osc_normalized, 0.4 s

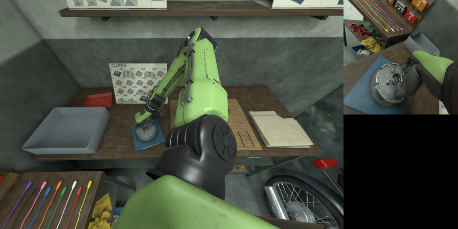R 382 -343 95, 0 0 -100, 73 68 0, 27, tips 16 18 106, 16 76 108, 6 44 74, -10 41 66. Base. Head -66 52. Camera 81 -69 693, 25 -56 -79, -91 -41 0

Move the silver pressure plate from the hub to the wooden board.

[-0.002, 0.002, -0.031, 0.000, 0.000, 0.000, 0.43, 0.000, 0.000, 0.000, 0.000, 0.000, 0.000, 0.000, 0.000, 0.000, 0.000, 0.000, 0.000, 0.000, 0.000, 0.000, 0.000, 0.000]
